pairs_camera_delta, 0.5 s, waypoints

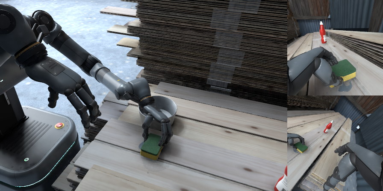R -168 32 556, -1 81 58, 94 21 -28, 96, tips 17 -13 122, 29 106 124, 6 107 125, -18 107 121. L 43 169 871, -12 99 -2, -88 -9 47, 47, tips 17 -11 124, 26 -72 125, 6 -76 125, -15 -73 122. Camera 1103, 1 -81 -58

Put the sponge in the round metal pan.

R: position x=+0 y=+0 z=+0 | L: position x=+5 y=-5 z=+9 rotation rx=+0.1 ry=-0.1 rz=+0.1 grip=-15 thumb thumb_x=-1 thumb_y=-4 thumb_z=+0 index index_x=+0 index_y=+0 index_z=+0 middle middle_x=+0 middle_y=+3 middle_z=+0 ring ring_x=+0 ring_y=+2 ring_z=+0
